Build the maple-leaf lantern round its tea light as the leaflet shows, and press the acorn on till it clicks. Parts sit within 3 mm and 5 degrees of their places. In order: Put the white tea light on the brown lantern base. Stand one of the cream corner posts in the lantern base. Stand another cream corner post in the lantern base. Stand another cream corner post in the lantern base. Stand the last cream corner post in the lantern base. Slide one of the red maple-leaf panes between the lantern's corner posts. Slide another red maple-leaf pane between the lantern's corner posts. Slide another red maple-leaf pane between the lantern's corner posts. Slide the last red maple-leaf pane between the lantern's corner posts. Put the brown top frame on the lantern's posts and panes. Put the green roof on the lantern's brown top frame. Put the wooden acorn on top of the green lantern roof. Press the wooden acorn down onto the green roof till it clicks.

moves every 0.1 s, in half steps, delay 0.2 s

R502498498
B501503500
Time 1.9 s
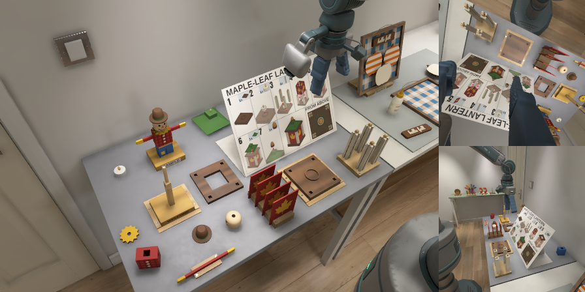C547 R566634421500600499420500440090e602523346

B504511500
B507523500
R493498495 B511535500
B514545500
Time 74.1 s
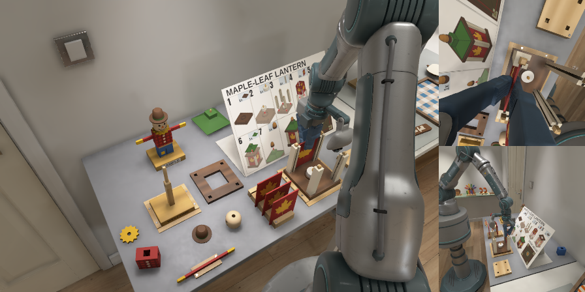C547 R569686419500600499551499414002e560548358

hold
hold
hold
hold
R501494496
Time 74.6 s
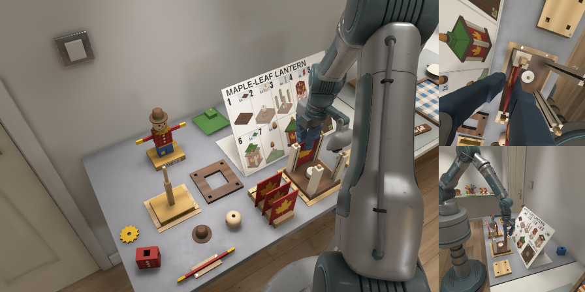C547 R569687418500600499551499414014e560548358

R501490496
R501476496
R501460496
R501438496
R499426494500500500503
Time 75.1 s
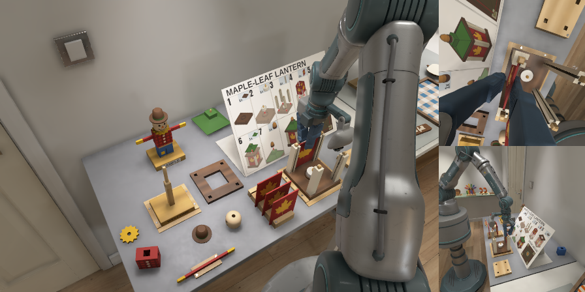C547 R569684418500600499551499414014e560547357

R492432489
R482450479
R460474459
R442490437
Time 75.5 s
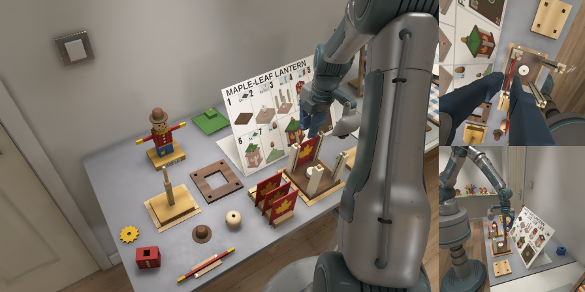C547 R568671417500600500551500414017e559540350

R424500420
R419504413
R419514413500500502500
R424526418
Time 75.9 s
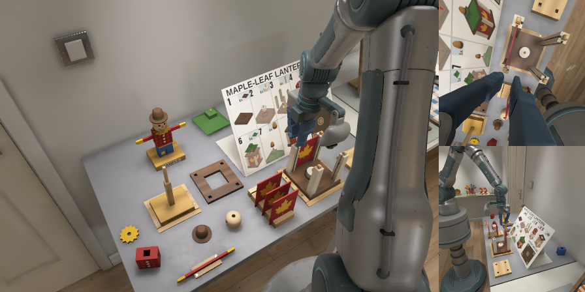C547 R554669402501600500551499414017e551532340

R436528430
R449524444
R464516460
R477508472
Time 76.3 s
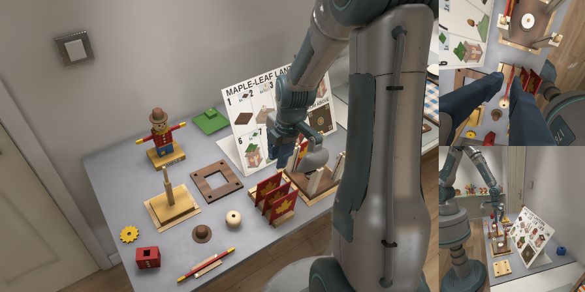C547 R540675388501600500550500414017e544529336

R487502486
hold
hold
hold
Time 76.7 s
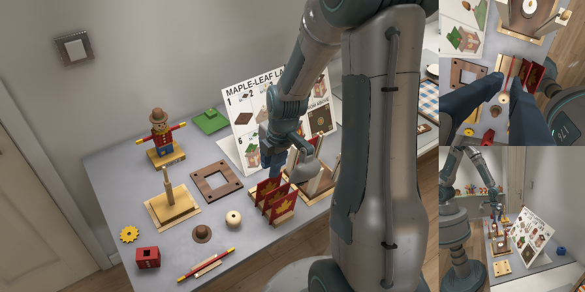C547 R537676384500600500550500414017e543529336

hold
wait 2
R499512496
R499528496
R499542496
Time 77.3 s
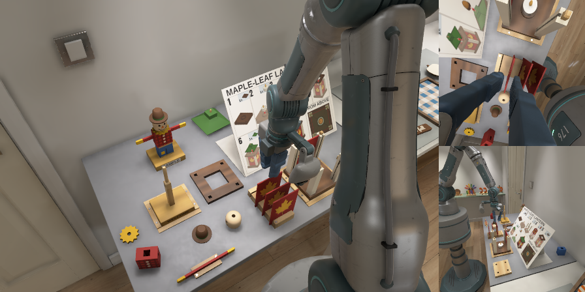C547 R537676384500600500550500414017e543530337

R500544498
R498542498
R496534501
R498522500
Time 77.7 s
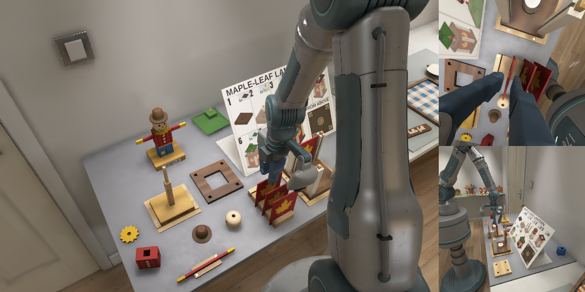C547 R537684384500600499550500414017e542534342

R498512500
R500504500
hold
hold
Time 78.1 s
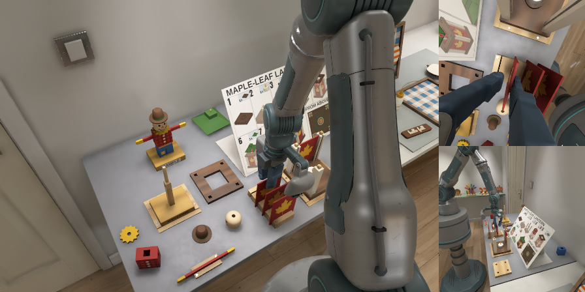C547 R536690385500600500550500414017e541538347

hold
R500498498502500500483
hold
hold
hold
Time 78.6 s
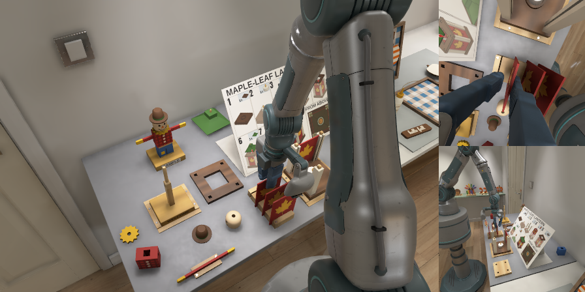C547 R536690385500600500550500414011e541538347

hold
hold
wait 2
R499478496
R500456498
